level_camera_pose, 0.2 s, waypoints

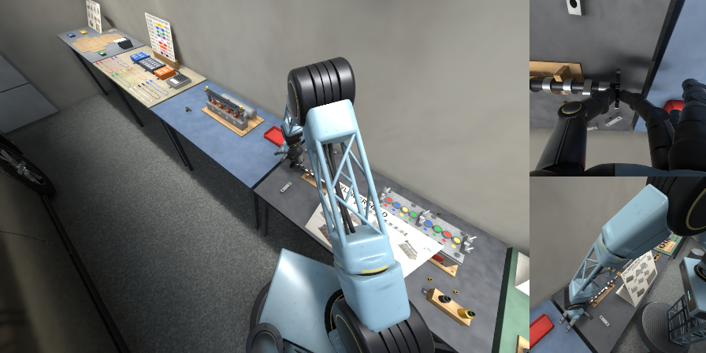R 169 853 719, 17 97 20, -75 0 66, 1, tips 0 -14 176, 30 110 168, 0 11 178, -30 110 169. Base. Camera 938, 0 82 57, 100 0 0
R542713430517597520425500566001t500500500i500500500m500500500r500500500 B500500500

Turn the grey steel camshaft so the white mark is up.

R542713430517597520425500566000t500513495i500492505m500481491r500498501
